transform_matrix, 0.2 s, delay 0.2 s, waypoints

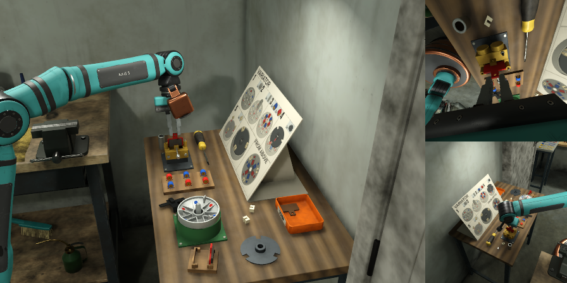R 560 471 116, 8 -34 -94, 97 23 0, 15. Camera 748 -791 826, -4 86 -51, 100 4 -2
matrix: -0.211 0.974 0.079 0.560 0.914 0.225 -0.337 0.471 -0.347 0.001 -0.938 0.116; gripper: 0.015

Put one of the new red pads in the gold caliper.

matrix: -0.213 0.974 0.073 0.560 0.915 0.226 -0.334 0.471 -0.342 -0.004 -0.940 0.104; gripper: 0.000
